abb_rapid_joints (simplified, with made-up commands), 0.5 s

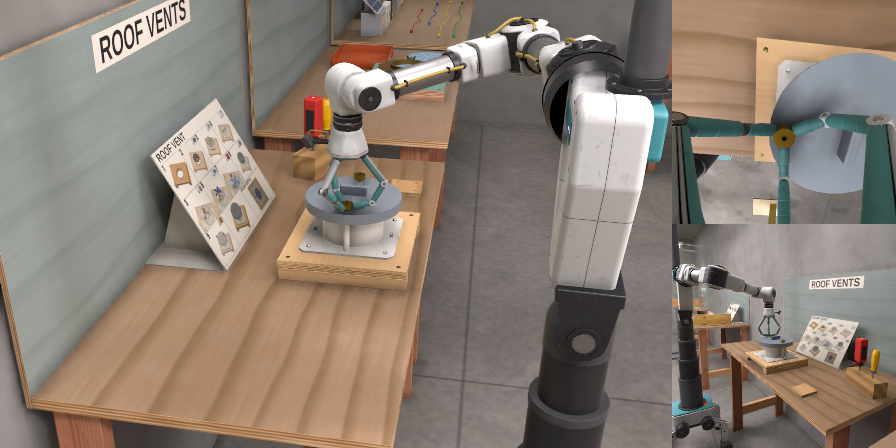R joints 69 80 -82 117 80 -80 150, 455 -452 133, 0 -1 -100, -38 -92 0, 23, tips 0 -17 166, 15 10 167, -16 9 167. Torso joints 473. Base. Camera 134 1033 850, 20 -88 -43, -97 -23 0
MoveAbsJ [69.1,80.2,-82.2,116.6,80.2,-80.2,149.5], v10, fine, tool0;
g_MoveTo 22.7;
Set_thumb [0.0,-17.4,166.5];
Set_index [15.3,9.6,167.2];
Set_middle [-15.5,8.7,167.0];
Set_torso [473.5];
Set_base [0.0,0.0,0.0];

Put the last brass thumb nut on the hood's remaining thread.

MoveAbsJ [69.5,80.4,-83.0,116.8,80.0,-79.5,80.6], v10, fine, tool0;
g_MoveTo 31.6;
Set_thumb [0.0,-22.3,165.8];
Set_index [20.0,11.4,166.5];
Set_middle [-19.7,11.6,166.1];
Set_torso [475.2];
Set_base [-0.1,-0.1,0.0];
